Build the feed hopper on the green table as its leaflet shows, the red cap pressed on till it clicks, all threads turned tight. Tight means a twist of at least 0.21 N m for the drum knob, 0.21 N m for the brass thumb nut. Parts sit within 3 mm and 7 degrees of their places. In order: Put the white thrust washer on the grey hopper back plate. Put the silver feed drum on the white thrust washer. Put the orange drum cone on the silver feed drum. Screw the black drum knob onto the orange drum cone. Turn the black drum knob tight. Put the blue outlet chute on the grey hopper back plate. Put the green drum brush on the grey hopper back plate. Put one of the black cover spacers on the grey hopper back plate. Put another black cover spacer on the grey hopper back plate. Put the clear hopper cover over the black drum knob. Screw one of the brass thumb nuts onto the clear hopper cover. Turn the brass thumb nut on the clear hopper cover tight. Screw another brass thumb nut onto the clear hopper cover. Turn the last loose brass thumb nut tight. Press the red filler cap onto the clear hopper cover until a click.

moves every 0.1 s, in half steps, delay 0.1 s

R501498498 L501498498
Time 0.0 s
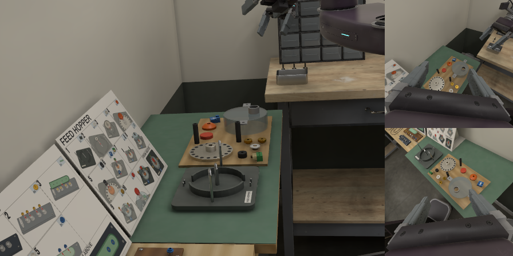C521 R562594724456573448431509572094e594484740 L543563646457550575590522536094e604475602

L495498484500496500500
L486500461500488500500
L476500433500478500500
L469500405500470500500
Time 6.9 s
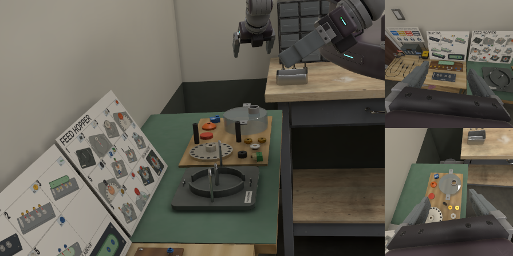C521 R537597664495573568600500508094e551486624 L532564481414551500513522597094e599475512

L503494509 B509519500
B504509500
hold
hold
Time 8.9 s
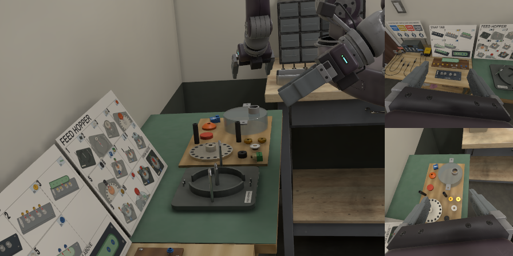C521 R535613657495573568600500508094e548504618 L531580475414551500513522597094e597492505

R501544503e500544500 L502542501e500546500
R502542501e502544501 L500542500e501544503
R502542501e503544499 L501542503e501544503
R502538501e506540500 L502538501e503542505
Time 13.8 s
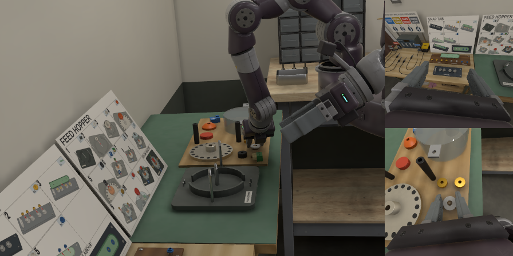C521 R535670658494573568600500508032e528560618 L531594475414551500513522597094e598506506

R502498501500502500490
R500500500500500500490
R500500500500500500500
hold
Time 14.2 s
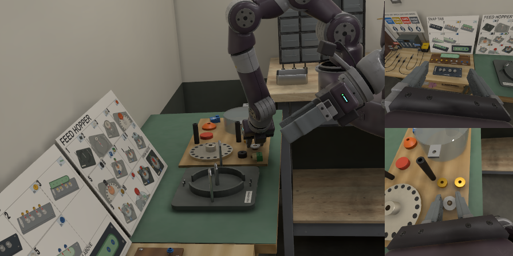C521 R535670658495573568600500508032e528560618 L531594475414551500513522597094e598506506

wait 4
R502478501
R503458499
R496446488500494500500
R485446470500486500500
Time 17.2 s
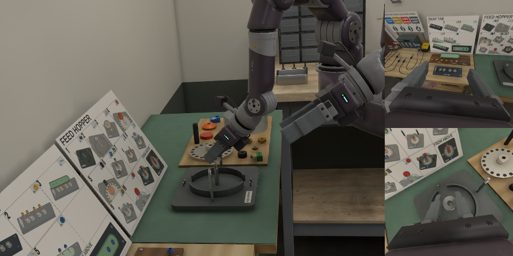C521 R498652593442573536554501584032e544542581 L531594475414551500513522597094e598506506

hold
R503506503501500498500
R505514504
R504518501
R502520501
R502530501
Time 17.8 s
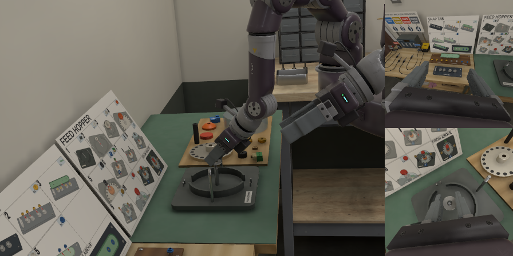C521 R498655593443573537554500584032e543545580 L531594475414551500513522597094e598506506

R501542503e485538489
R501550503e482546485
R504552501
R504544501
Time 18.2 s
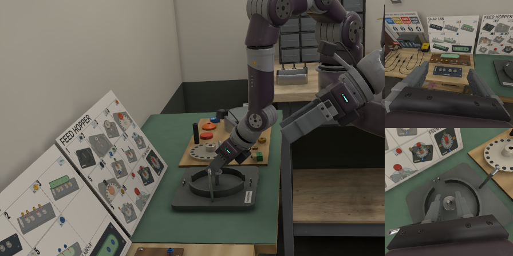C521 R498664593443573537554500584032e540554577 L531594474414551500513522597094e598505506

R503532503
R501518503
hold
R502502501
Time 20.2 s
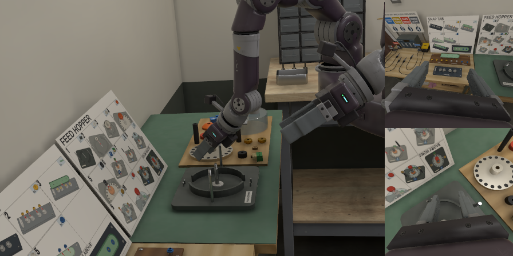C521 R489653613446574541560500580046e534543595 L531594475414551500513522597094e598506506

R482480610501512503500
R496488613502514501500
R513500612502514501500
R529510609502514501500
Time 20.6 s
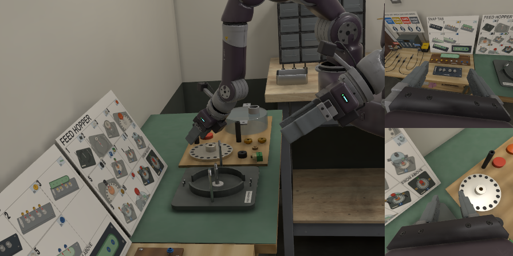C521 R487651633449573545566500575046e532541607 L531594475414551500513522597094e598505506

R540516602500514500500
R541518592500512500500
R535520571502510501500
R525522546
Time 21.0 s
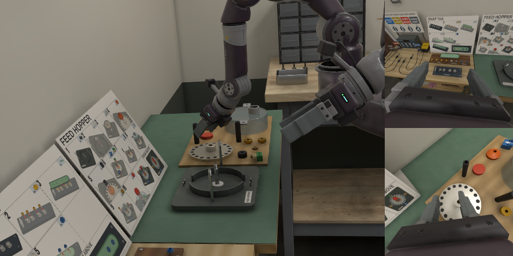C521 R495654653454574549572500569046e531542622 L531594475414551500513522597094e598505506

R513518523502504501500
R506510508
R504504501
hold
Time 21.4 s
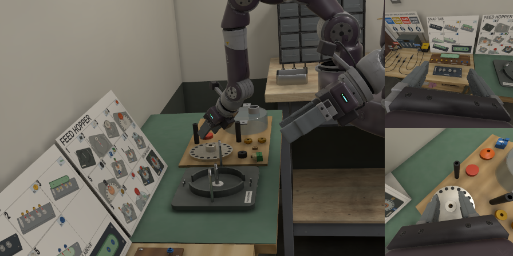C521 R497658658455573551574499567046e531546627 L531594475414551500513522597094e598505506

hold
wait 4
R503512499499500502500
R501528498497500501500
R501540498
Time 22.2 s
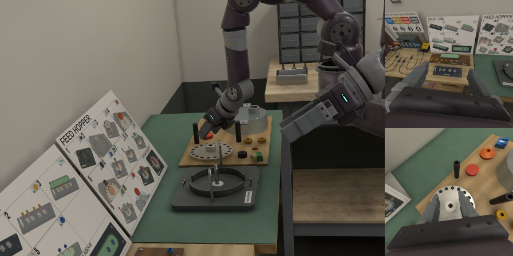C521 R497660657454573551574500567046e530549627 L531594475414551500513522597094e598505506

R501542498
R503536499
R503526499
R503512499
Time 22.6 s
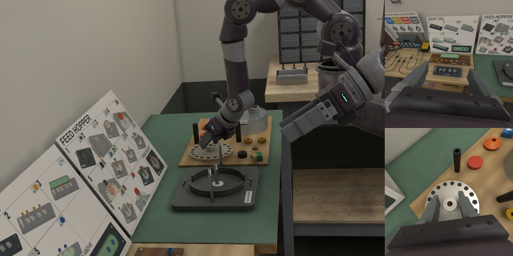C521 R497668657454573550574500567046e527557627 L531594475414551500513522597094e598505506

R502502501499500502500
hold
hold
hold
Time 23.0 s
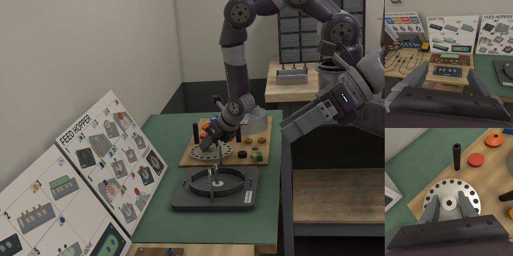C521 R497669657454573550574501567046e527557627 L531594475414551500513522597094e598505506

R502498501500500500460
R502498501500500500460
R502498501500500500465
hold
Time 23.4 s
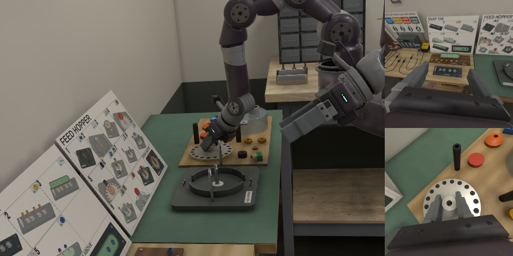C521 R497669657454573550574500567034e527557627 L531594475414551500513522597094e598505506

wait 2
R503480499
R503458499e504460499 Le500502500
R501428496
R502410488
R501406465502496501500
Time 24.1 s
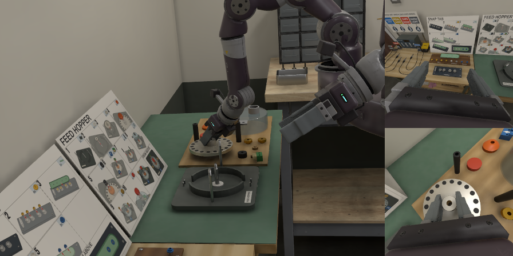C521 R497659656454574550574501567034e530545626 L531594475414551500513522597094e598506506

R501414439501492503500
R503430417499490502500
R500442405500490500500
R501454397500488500500
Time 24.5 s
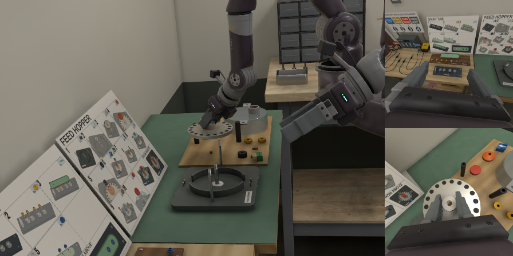C521 R497644643452573548571501571034e538531614 L531594475414551500513522597094e598506506

R502462393499486502500
R503472391499486502500
R504480389500486500500
R502490389500486500500
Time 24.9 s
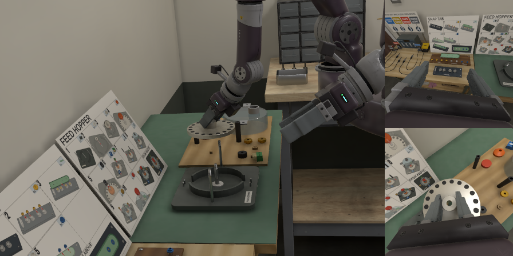C521 R498637621447573543564500577034e544527599 L531594475414551500513522597094e598506506

R503498391497486501500
R505504398497488501500
R503506410497488501500
R504510438500492500500
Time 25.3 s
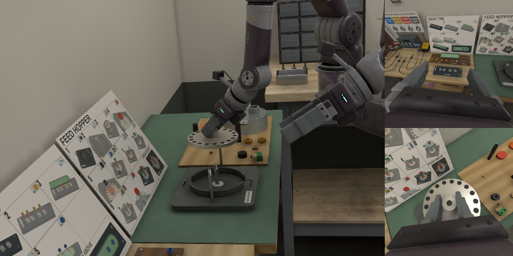C521 R498638599444573539557501582034e548529587 L531594475414551500513522597094e598506506

R501514465
R501510485
R501504496
hold
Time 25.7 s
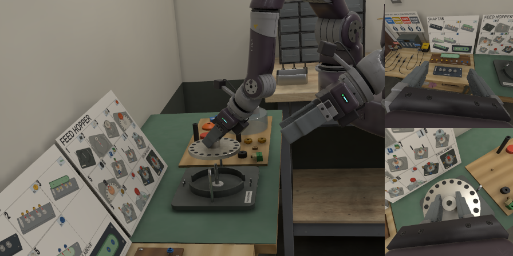C521 R498640593443573537555500583034e547532583 L531594474414551500513522597094e598506506

hold
hold
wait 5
R503496503
hold
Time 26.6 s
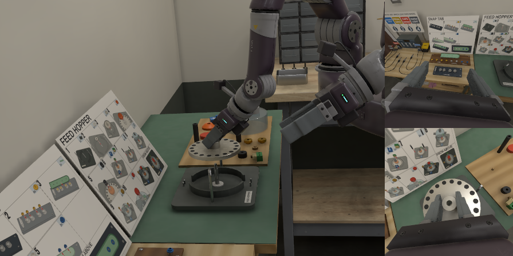C521 R498641593443573537555501584034e547532583 L531594475414551500513522597094e598506506

R503496503
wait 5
R502514501500498500500
R501532503
R501538503
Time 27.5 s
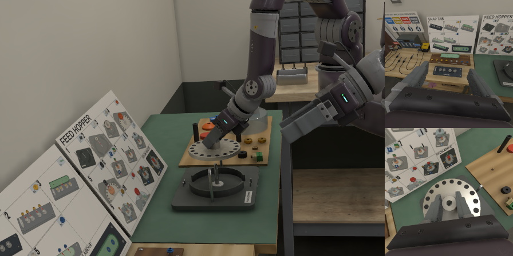C521 R498643593443573537554500584034e546535583 L531594475414551500513522597094e598506506

R502534501
R504526501500500500500
R504520501
R504522501
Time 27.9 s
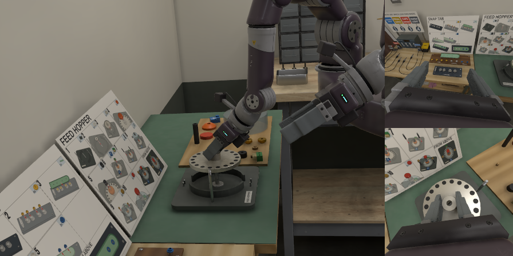C521 R497650593443573537554500584034e544541581 L531594475414551500513522597094e598506506

R502532501
R502542501
R502550501
R504546501
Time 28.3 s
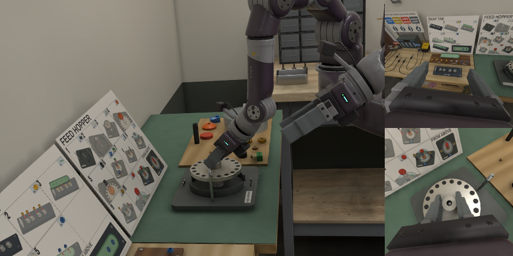C521 R498657593443573537555500584034e542547579 L531594475414551500513522597094e598506506

R504534501
R502518501
R504506501
hold
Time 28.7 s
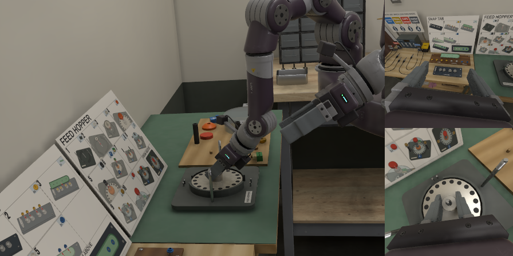C521 R498666593443573537554500584034e540555578 L531594475414551500513522597094e598506506

R502498501
hold
hold
R501500503498500499510
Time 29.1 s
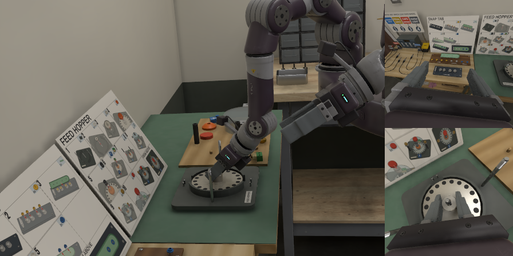C521 R498666593443573537554500584034e540555577 L531594475414551500513522597094e598506506

R501500503498500499508
R501500503500500500500
hold
R502488501
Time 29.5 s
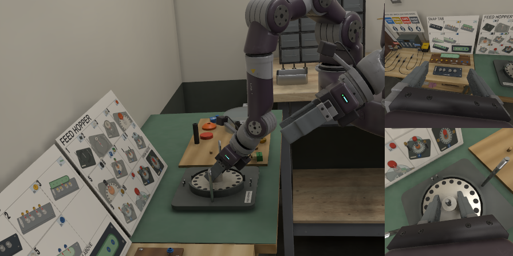C521 R498666593443573537554500584042e540555578 L531594475414551500513522597094e598506506

R504468501
R503442505
R503418509500502500500
R501412528500506500527
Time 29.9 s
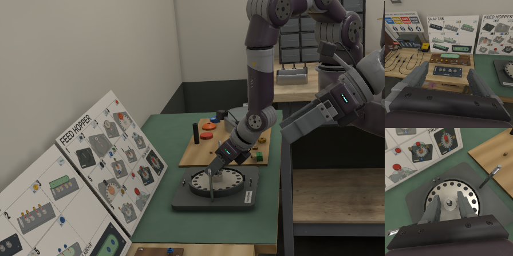C521 R498658593443573537554500584042e542545580 L531594474414551500513522597094e598506506

R500424555500514500500
R500448587500520500500
R500468608500526500500e478468558 Le500502500
R500482620502528501500
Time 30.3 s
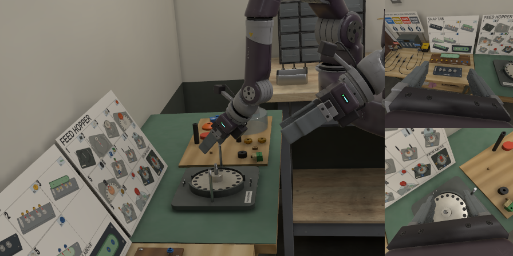C521 R498644605447574542562501578069e542533591 L531594474414551500513522597094e598506506

R501488623502528501500
R503492621502528501500
R505494622502530501500
R505496624502530501500
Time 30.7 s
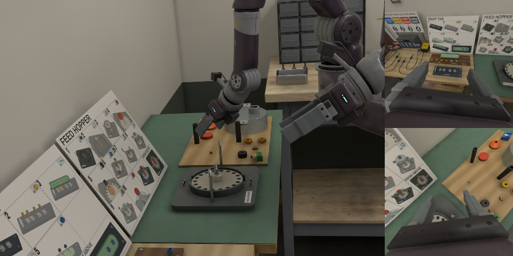C521 R498642627455574550575500566069e538532602 L531594475414551500513522597094e598506506

R503498621502528501500
R503502621500528500500
R503504621500528500500
R504506620502528501500
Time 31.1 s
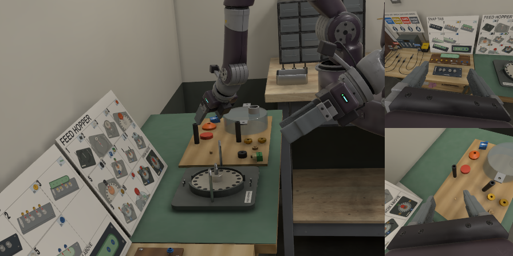C521 R498642654468574559588501548069e534532622 L531594475414551500513522597094e598506506

R504510620502530501500
R505514618502530501500
R505516618502528501500
R503518615502526501500
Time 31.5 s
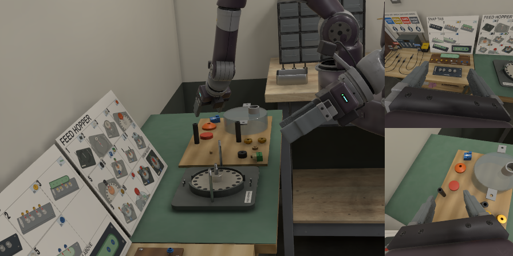C521 R499645679480574565596500529069e532537637 L531594475414551500513522597094e598506506

R503520615502528501500
R505522616502528501500
R505522616500528500500
R504524607500526500500
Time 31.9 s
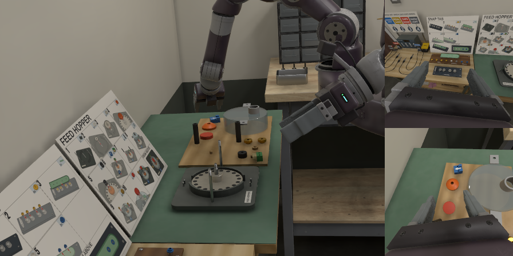C521 R499650703494574567600500510069e531546652 L531594475414551500513522597094e598506506

R503528592502522501500
R504534565502514501500
R504542533501508503500
R501536511
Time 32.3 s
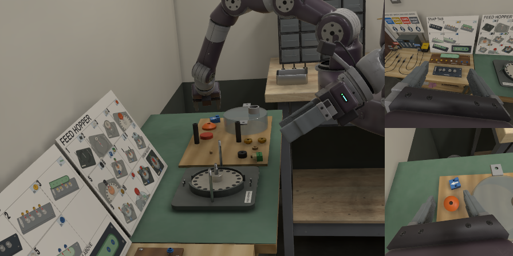C521 R500657719503574567600499496069e530557660 L531594475414551500513522597094e598506506

R502520501
R501506498
hold
hold
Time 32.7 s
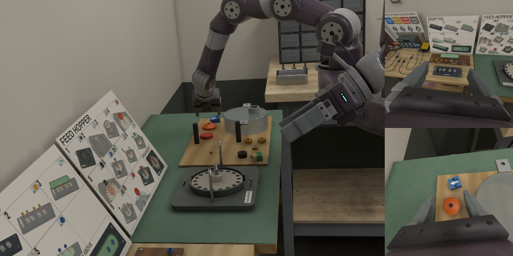C521 R500661720503573568600500495069e529559661 L531594475414551500513522597094e598506506

R502498501
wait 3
R501496496
hold
hold
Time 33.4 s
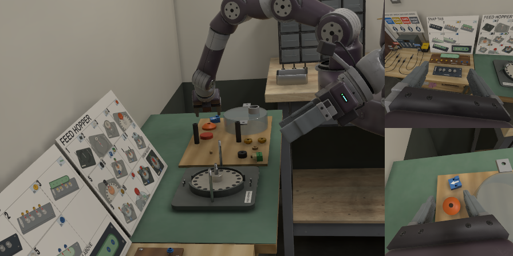C521 R500661720503573568600501495069e529559660 L531594475414551500513522597094e598506506

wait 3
R503498499
hold
hold
R503512499
R503526499501500498500
R503540499
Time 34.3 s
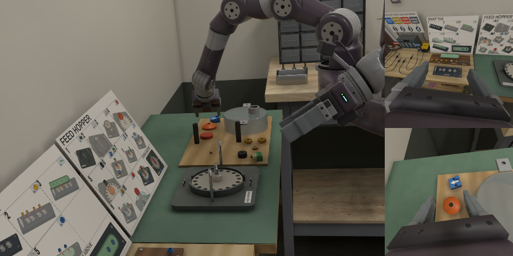C521 R500663719503573568600500495069e529562661 L531594475414551500513522597094e598506506

R501542498
R501536498
R503524499
R503510499
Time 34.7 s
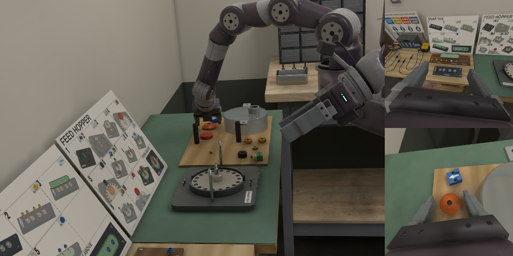C521 R500671719504573568600499495069e528569661 L531594475414551500513522597094e598506506

R503502499
R501498498
R501498498500500500460
R503498499500500500460
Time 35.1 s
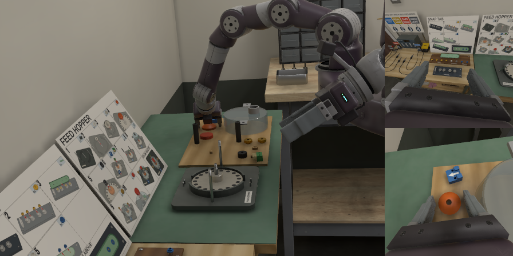C521 R500672719504573568600500495069e528570661 L531594475414551500513522597094e598506506

R502498501502500501460
R502498501502500501490
R503498499500500500490
R503498499500500500490
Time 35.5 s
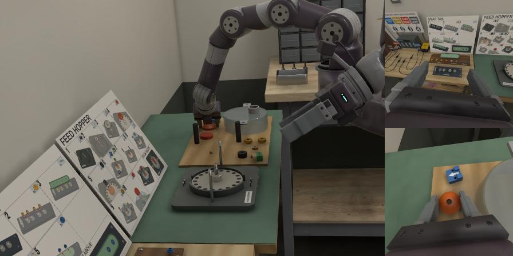C521 R500672719504573568600500495052e527570661 L531594475414551500513522597094e598506506

hold
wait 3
R502478501
R501458496
R501444477500496500500
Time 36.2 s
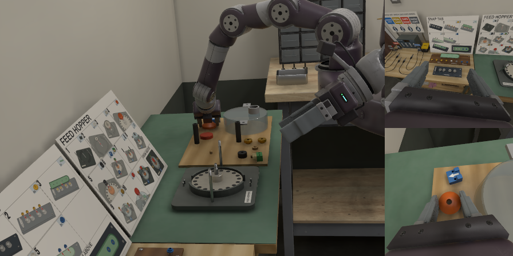C521 R500668719503573568600500495052e528566660 L531594475414551500513522597094e598506506

R503442453500490500500
R502444427500484500500
R502450408500478500500
R501454397498476499500
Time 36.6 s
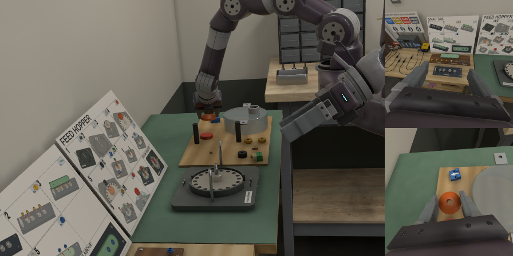C521 R499657705495573569600500507052e529552652 L531594475414551500513522597094e598506506

R502454395498476499500
R501454397499476497500
R501458397501476498500
R502462395500476500500
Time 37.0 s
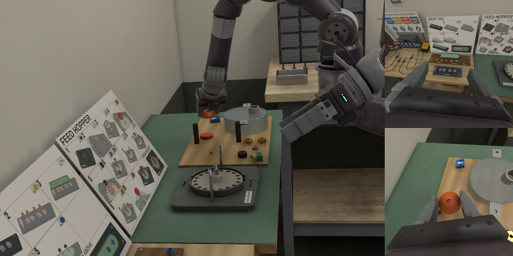C521 R499648684484573567597500524052e531540638 L531594475414551500513522597094e598506506

R501464391498476499500
R501468391498474499500
R502474389500474500500
R502480389500472500500
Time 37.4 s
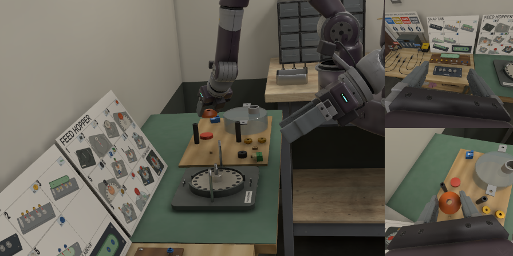C521 R499641661472573563591500541052e535533624 L531594475414551500513522597094e598506506

R500484386498472499500
R500490386498474499500
R500496386498474499500
R501502384498472499500
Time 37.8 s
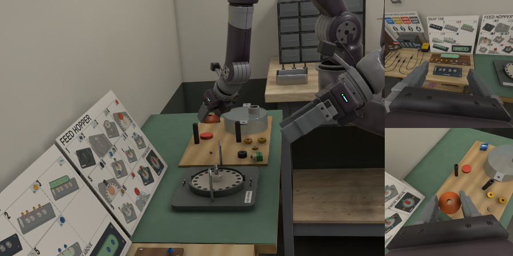C521 R499639641462573557583500556052e538530612 L531594475414551500513522597094e598506506

R501506384498472499500
R500510386500472500500
R501512384500472500500
R501514384498472499500
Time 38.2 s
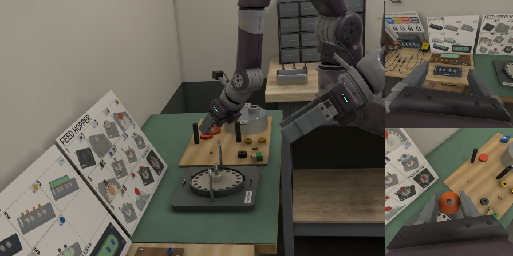C521 R498641614450572548569499573052e543532594 L531594475414551500513522597094e598506506

R502516387498474499500
R501520403498476499500
R502528425498482499500
R502536456498488499500
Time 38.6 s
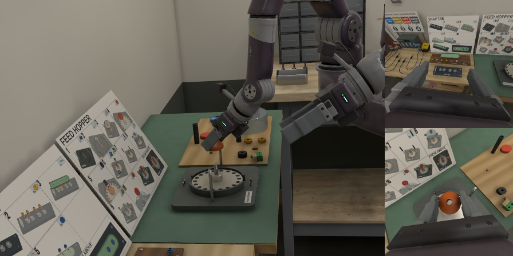C521 R498645594444573540557499582052e546536583 L531594474414551500513522597094e598506506

R502540482
R501528496
R502512501
hold
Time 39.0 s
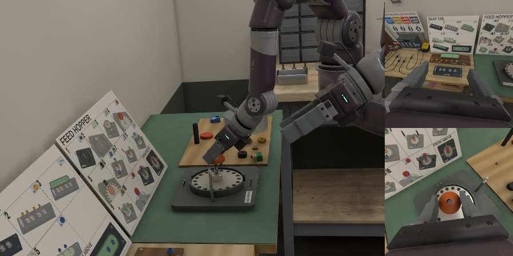C521 R498651592443573538555499584052e545542580 L531594475414551500513522597094e598506506

hold
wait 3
R501500504
hold
hold
